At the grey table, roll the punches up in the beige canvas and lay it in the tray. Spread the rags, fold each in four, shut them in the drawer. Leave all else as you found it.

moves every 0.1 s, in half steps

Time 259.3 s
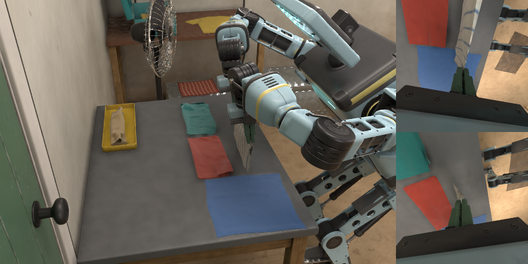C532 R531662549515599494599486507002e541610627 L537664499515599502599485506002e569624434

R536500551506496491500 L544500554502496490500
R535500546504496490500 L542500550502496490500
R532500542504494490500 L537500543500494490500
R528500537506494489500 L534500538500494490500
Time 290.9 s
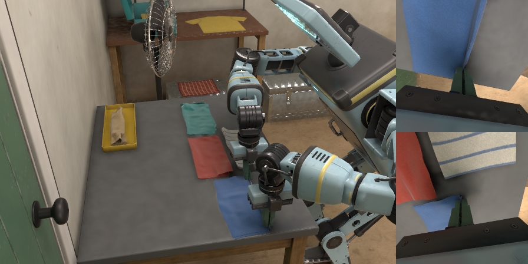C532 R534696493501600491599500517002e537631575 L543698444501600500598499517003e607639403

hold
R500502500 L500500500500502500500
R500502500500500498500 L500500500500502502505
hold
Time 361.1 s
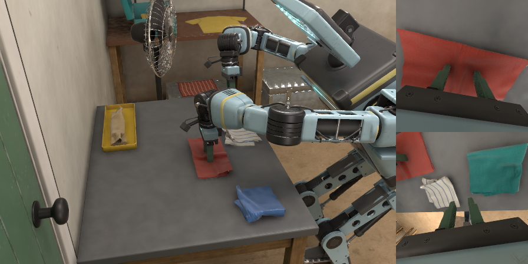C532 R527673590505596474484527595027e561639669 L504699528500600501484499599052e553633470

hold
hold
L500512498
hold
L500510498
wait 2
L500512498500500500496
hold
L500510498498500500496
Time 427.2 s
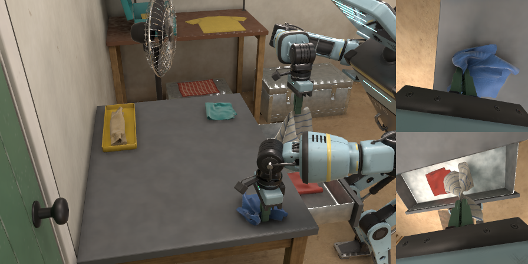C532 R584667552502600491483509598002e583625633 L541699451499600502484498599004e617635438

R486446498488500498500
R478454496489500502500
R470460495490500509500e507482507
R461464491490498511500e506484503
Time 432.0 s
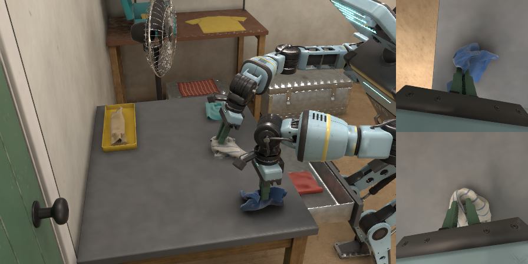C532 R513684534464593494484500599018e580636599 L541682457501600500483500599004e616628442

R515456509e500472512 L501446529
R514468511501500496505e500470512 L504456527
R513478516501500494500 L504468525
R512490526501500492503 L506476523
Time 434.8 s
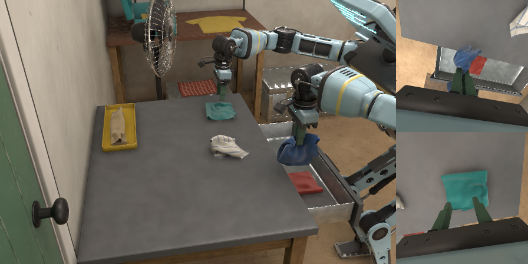C532 R517677605494600499483500599046e585633645 L574665499500600503483497598004e623614438

R494512550501500494500 L545502570504500501500e491488519
R495512542501500494504 L539502567
R497510532501500494500 L529500568504500501500
R498510524503500494500 L518502564504500501500
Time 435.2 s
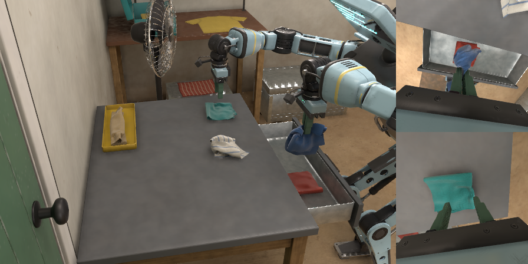C532 R516680614499600499483500599050e586635647 L582665514500600505483495598004e620611444

R498508514 L508504562504500501500
R496506510 L500504561506500501500e479492539
R499506508 L498506562506500501500
R499506508 L497510564506500501500
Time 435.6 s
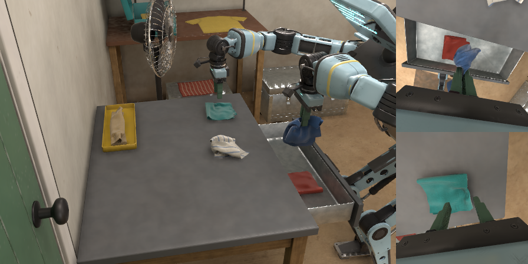C532 R515681617500600501483499599050e586635647 L583666528499600508483492598004e615610453

R499506508 L497514564
R499506506 L495516564504500501500
R499506506 L495518568506500501500
R497506506 L495518568506500501500e482504550
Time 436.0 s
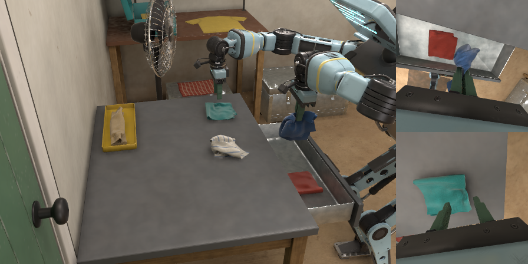C532 R515683618500600501483499599050e586636647 L582670542499599512483488598004e609612463

R497504504 L495520568506500501500
R500504502 L494522570506500503500
R500504502 L492524570506500503500
R498504502 L490524571504502501500
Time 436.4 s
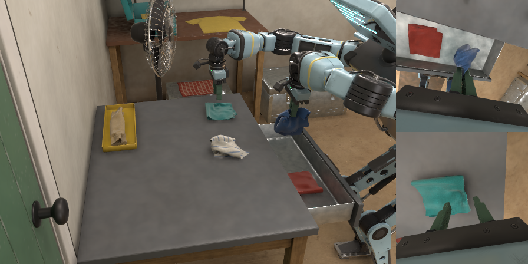C532 R514684619500600501483499599050e586636647 L581675557498599515483485597004e605615476

R498504502 L490526573506500501500
L489524567e492512558
R498500500 L494514537
hold
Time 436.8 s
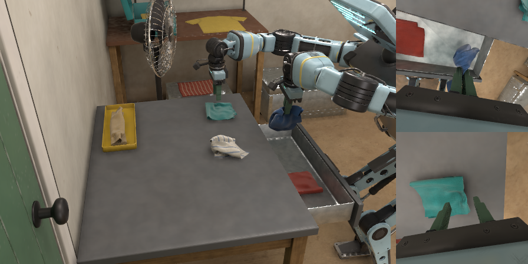C532 R514684619500600501483499599050e586637647 L579679571498598517483482597004e603618488

L500500498502500500500
R500500500
L500500500
hold
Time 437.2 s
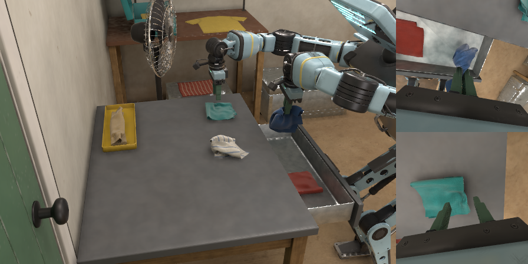C532 R514684619500600501483499599050e586636647 L579679571498598518483482597004e603618487

hold
hold
hold
hold
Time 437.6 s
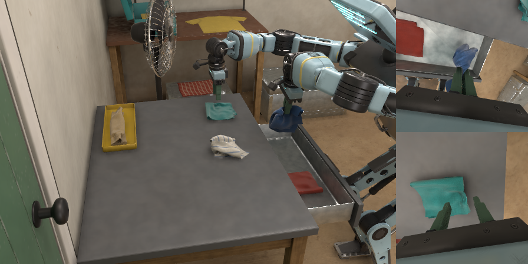C532 R514684619500600501483499599050e586636647 L579679571498598518483482597004e603618487

hold
hold
hold
hold
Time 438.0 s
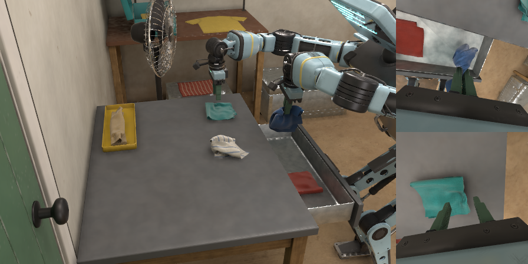C532 R514684619500600501483499599050e586637647 L579679571498598518483482597004e603618487

hold
hold
hold
hold
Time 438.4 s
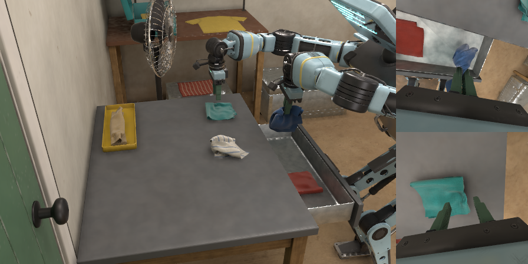C532 R514684619500600501483499599050e586637647 L579679571498598518483482597004e603618487

R499506496498500500500 L498526514
R495512493 L495552528502502500500
R495516495498500500500 L495558530504502501500
R495514495 L494552523504500503500
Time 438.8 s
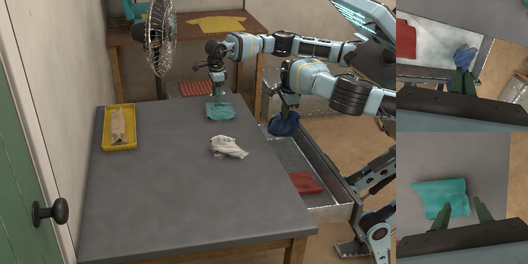C532 R513686618501600499483501599050e585638646 L578688575498598519484481597004e602623491

R497510495498500500500 L497546518504500503500
R499510496498500500500 L496540510
R500512498 L498534502504500501500e498512498
R500510500 L500528498506500501500
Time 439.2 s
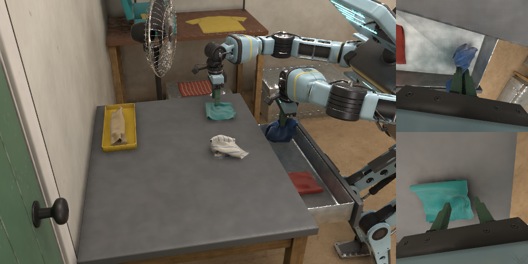C532 R513689618501600498483502599050e585638645 L578696577497598521484479596004e601628493

R500508500 L501524496
R500512500 L499526494504500501500
R500508502 L500524488508500501500
R500506500 L501524482510500502500
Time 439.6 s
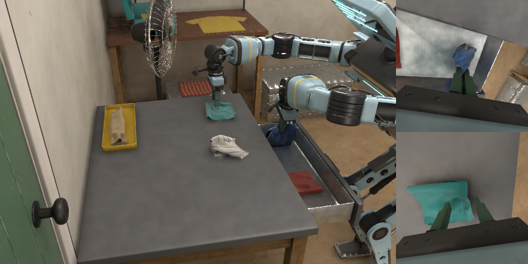C532 R513691618501600498483502599050e585639645 L578703576496597526484474595004e600632489

R500506500 L502526474512500502500
R500508500 L503528468510500502500
R500506500 L504526466510500502500
R500506500 L504526466512500502500
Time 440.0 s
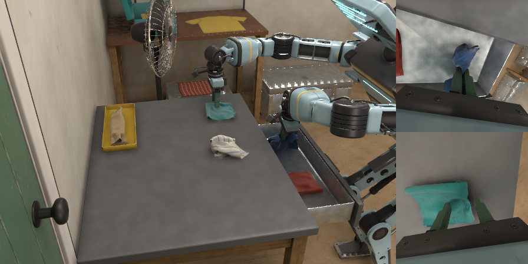C532 R513692618501600498483502599050e585640645 L579708570495594533484466593004e600636479

R500506500 L504526464514500502500e508514442
R500506500 L504526464516502503500
R500504500 L504526464518502503500
R500502500 L506528463518500503500
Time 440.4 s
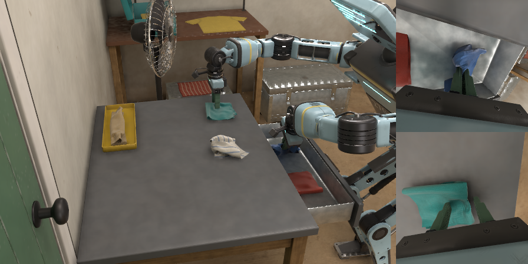C532 R513694618501600498483502599050e585641645 L580714562493589544486455588004e603641467

R500504500 L506526463518500503500
R500506500 L506524466518500503500
R500506500 L505522468516500503500
R500504500 L505520472514500502500
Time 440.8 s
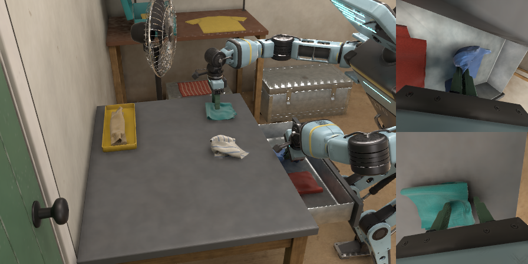C532 R513695618501600498483502599050e585641645 L581720554491583556487444582004e608648454

R500504500 L504518474514500502500
L504518474514500502500e520518465
R500502500 L504514476514500502500
R500502500 L503512480512500502500
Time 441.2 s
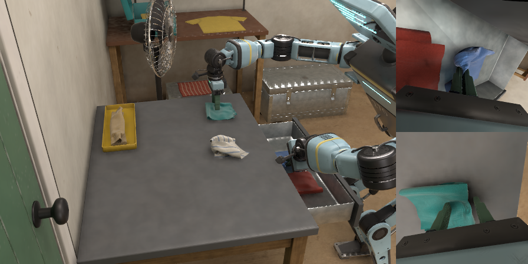C532 R513695618501600498483502599050e585642645 L582723548489576564488435575004e612652446

L502508488508500501500
hold
hold
hold
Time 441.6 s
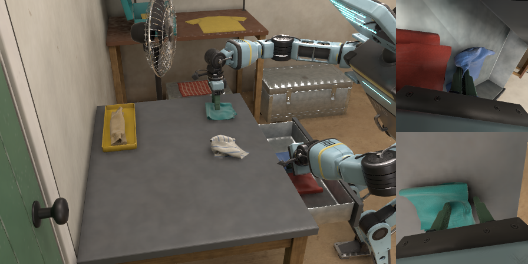C532 R513696618501600498483502599050e585642645 L582724547489574566488433573004e614654444

L500500502500500500510
L500500502500500498506
hold
L500500500498500500500
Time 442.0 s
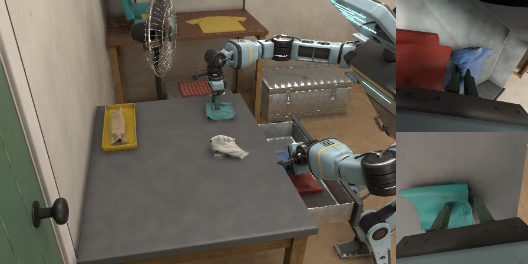C532 R513696618501600498483502599050e585642645 L582724547489574566488433573010e614654444

L500500500498500500504
L500498500500500500505
L501496494500500500500
L502494488
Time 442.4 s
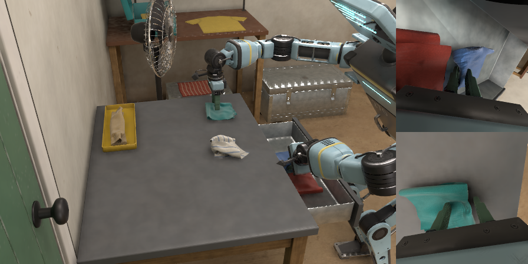C532 R513696618501600498483502599050e585642645 L582724546489574566488433573015e614654444

L503492484
L503488480
L504486478498500500503
L504486478496500499500
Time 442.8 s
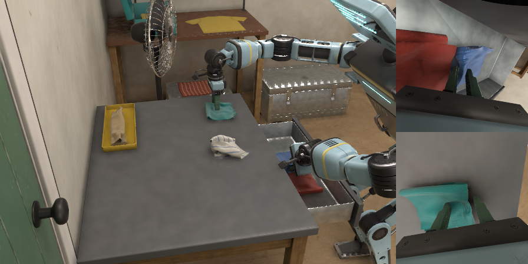C532 R513696618501600498483502599050e585642645 L583721542489575565488434574018e616652440

L504482478496500499500
L505476472494500499500
L504462462486500498500e509454485
L501446456476500496505
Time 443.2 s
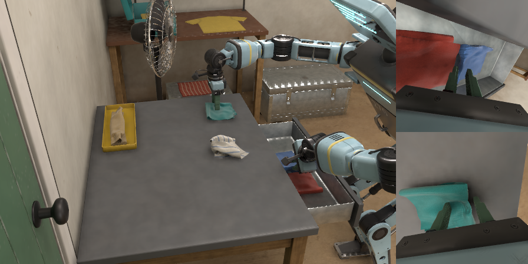C532 R513695618501600498483502599050e585642645 L584714535490580559487440579023e618646436

L497434457472500495500
L494432464475500494500
L495456479485500495500
hold
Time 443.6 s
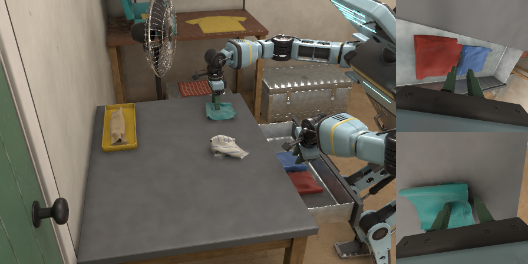C532 R513696618501600498483502599050e585642645 L583703528493588546485453587023e619634436

L500500500
hold
L498496500498500500500
L486472498488500498500
L470446497478500496503e480446537
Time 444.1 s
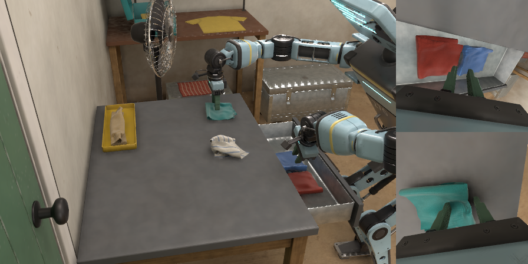C532 R513696618501600498483502599050e585642645 L582702528493589544485455588023e618632438

L458438495474500496500
L451442492472500495500
L445450491472500495500
L442462492474500496500
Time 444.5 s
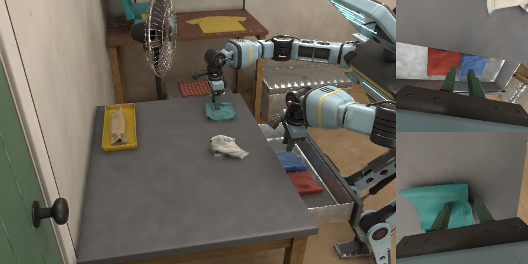C532 R513696618501600498483502599050e585642645 L572689527496597526484474595026e613621449

L442476494478500496500
L438484496484500497500e478488557
L433490501486500498500
L428492506484500499500
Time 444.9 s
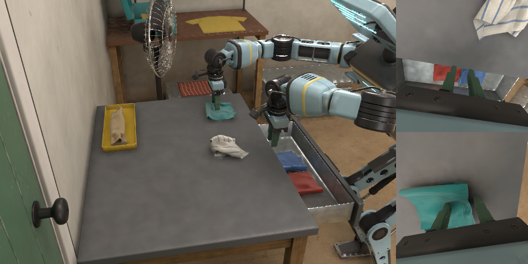C532 R513695618501600498483502599050e585642645 L557684526500600510484490598026e607619463

L427496512484500499500
L427496512486498500500
L450498508
L481502503496500499500
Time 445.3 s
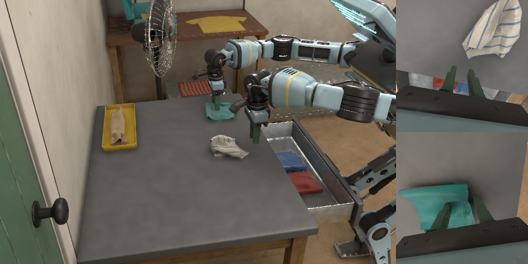C532 R513696618501600498483502599050e585642645 L543683528501600501483500599026e602622480

hold
L500500500500500502500
hold
hold
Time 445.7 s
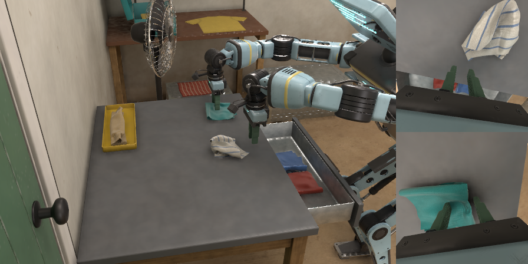C532 R513696618501600498483502599050e585642645 L542683528501600500483500599026e602623480

R500504500
R500508500
R500510500
R500508500
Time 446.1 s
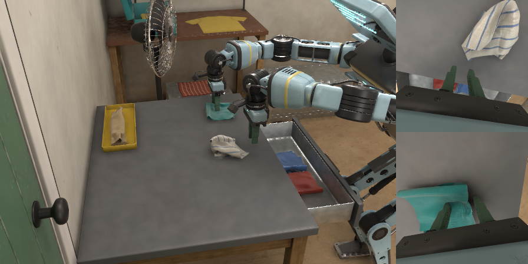C532 R513697618501600498483502599050e585642645 L542683528500600500483500599026e602623480

R500510500
R500512500500500500496
hold
R502510502
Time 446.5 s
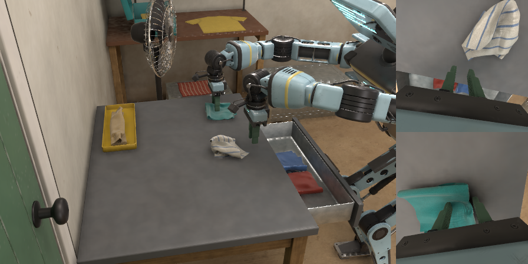C532 R513697617500600497483503599046e585643645 L542683528500600500483500599026e602623480

hold
R499510504502500500496
R499512504
R501512506502500498497
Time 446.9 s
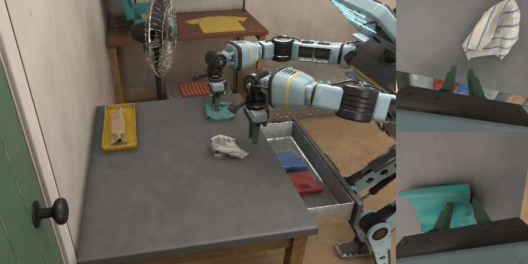C532 R513697617500600497483503599043e585643646 L542683528500600500483500599026e602623480

hold
R499510504502500498497
hold
R501512506502502500497
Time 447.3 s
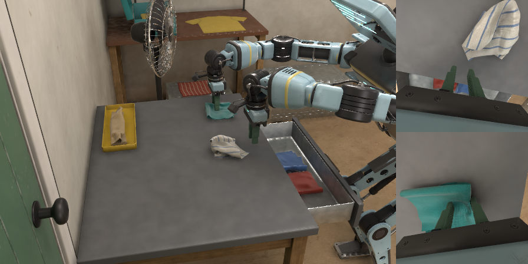C532 R513697617500600497483503598037e585643645 L542683528500600500483500599026e602623480

hold
R499512508502500498495
hold
R499512506504500501495
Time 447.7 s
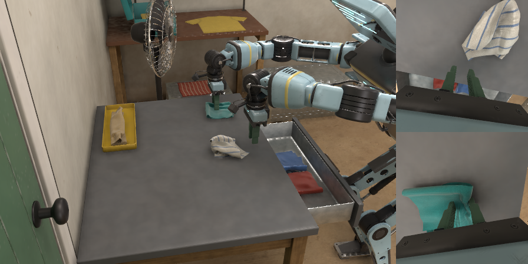C532 R512697618500600496483504599030e585643646 L542683528500600500483500599026e602623480

hold
R501512506
hold
hold
hold
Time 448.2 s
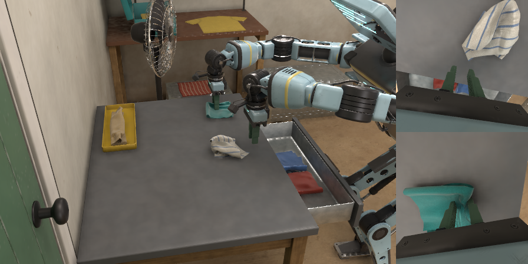C532 R512697618500600497483503599026e585643646 L542683528500600500483500599026e602623480

L493506503500488500500
L489510504500476500500
L487512504500472500500
L488514502500470500500e497506516
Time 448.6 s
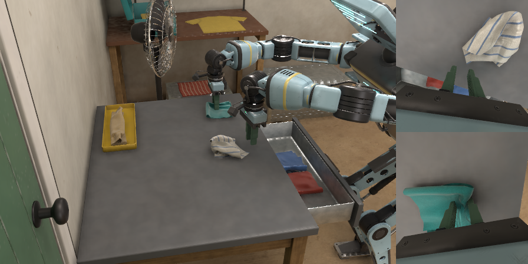C532 R512697618499600497483503599026e585643646 L540685529500600500466500594026e602624482

L488516502500470500500e497504516
R501510506 L487516504500472500497
L488518502500472500500
L489522502500472500500
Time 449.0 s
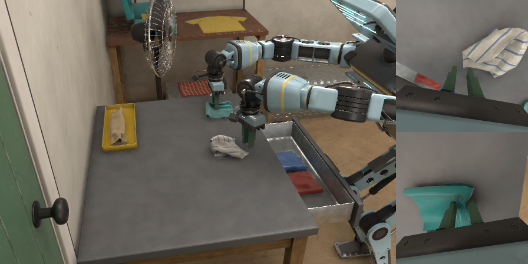C532 R512697618500600497483503599026e585643646 L538688529501600500449500586023e601626486

L490522500500470502500
L490522500500472502500
L490522500500480500500
L490526500500486500500
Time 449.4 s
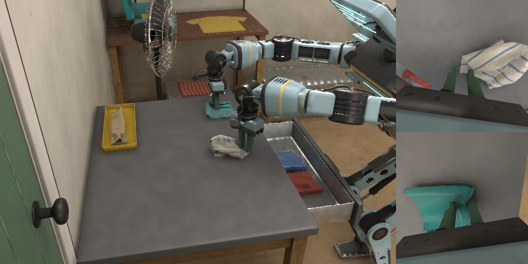C532 R512697618500600497483503599026e585643646 L536693529500600500432500573023e600629488

L492530501500488500500
L492528501500490500500
L494518501500494500500
hold
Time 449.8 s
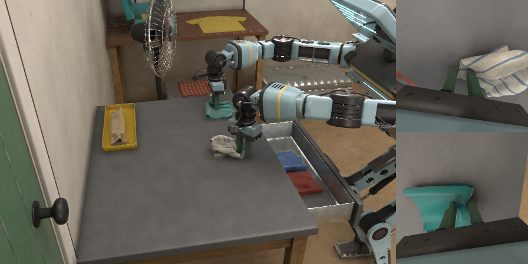C532 R512697618500600497483503599026e585643646 L535698529500600500427500569023e600633490

hold
hold
L500504500
R499512504 L500508500
L500510500
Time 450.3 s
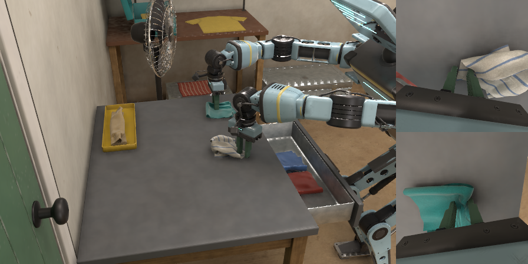C532 R512697618500600497483503599026e585643646 L535699529500600500427500569023e600634489

L498510502
R499510504502500498495 L498512502500500500495
hold
R500512502502502498494 L500512500500500498495
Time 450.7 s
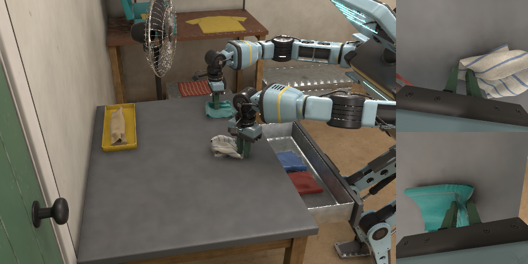C532 R512697618500600497483503599016e585643646 L534699529499600501427499569013e600634489

L498510502
R500512502502500500495 L498510502498500498497
R500510502 L498512502
R500510502500500498496 L500512502498500500497
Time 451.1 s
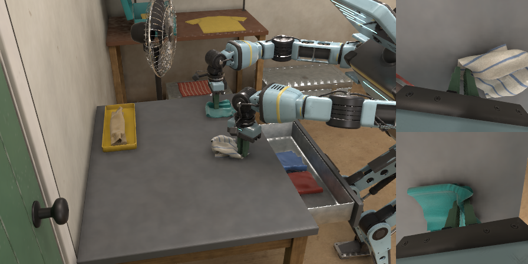C532 R513697618500600497484502599008e585643646 L534699530500600501427499568004e600635491

R500512500 L498512502
R500510498502500498497 L500510500498502498497
L498510502
hold
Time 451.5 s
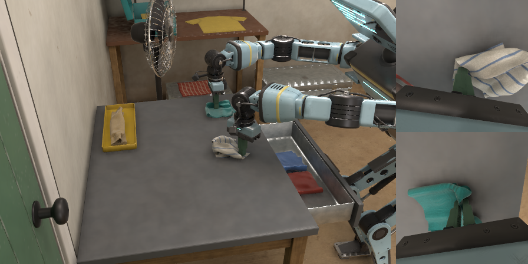C532 R513697618500600498484502599007e585643645 L534699530500600500428500569000e600635492

R500512500500500500500 L500512500
L500512500500500500500
R500510498
hold
L500510500
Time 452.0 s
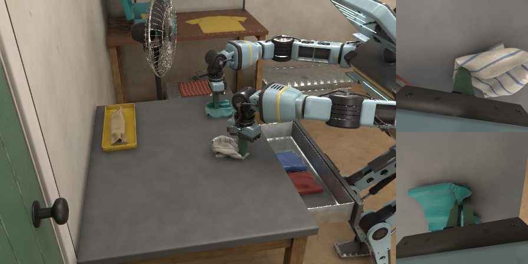C532 R513697618500600498484502599007e585643646 L534699530500600501428499569000e600635491

hold
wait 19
L500492498498500498510
L502484498498502498509
L502484498498516500500
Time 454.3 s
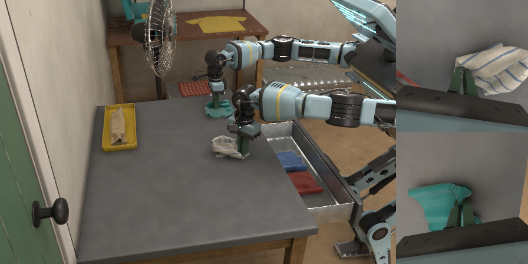C532 R513697618500600498484502599007e585643646 L534697530500600500429500571008e600634491

L502492498500530500500
L502494498500536500500
L502494498500538498503
L502494500500538498500
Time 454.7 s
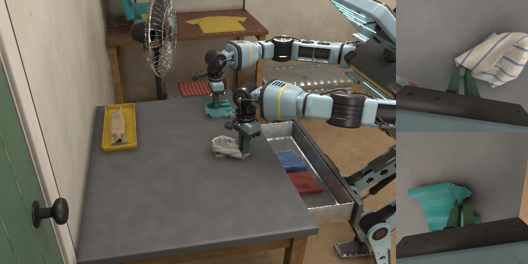C532 R513697618500600498484502599007e585643646 L535695529501600500451500587011e600633490

L502498500500536500500
L500498498500536500500
L500496498500538500504e501492496
L500498498498536500500
